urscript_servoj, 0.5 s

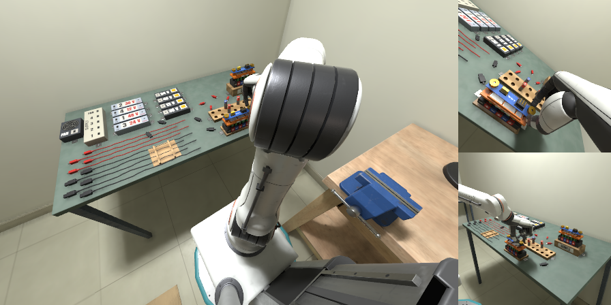R joints 51 0 111 27 57 -90, 489 -317 117, 8 0 -100, 100 1 8, 12, tips 20 43 177, 22 89 178, 10 63 99, -14 58 88, -31 58 80. Torso joints 351. Base. Camera 3 115 589, 50 -32 -80, -54 -84 0
servoj([0.8855, 0.0000, 1.9297, 0.4766, 1.0028, -1.5643])
rq_move(233)
set_thumb([0.020, 0.043, 0.177])
set_index([0.022, 0.089, 0.178])
set_middle([0.010, 0.063, 0.099])
set_ring([-0.014, 0.058, 0.088])
set_little([-0.031, 0.058, 0.080])
set_torso([0.351])
set_base([0.000, 0.000, 0.0000])

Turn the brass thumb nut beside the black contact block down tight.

rq_move(255)
set_thumb([0.003, 0.052, 0.176])
set_index([0.039, 0.081, 0.178])
set_middle([0.010, 0.063, 0.098])
set_ring([-0.014, 0.058, 0.089])
set_base([0.000, 0.000, -0.0001])
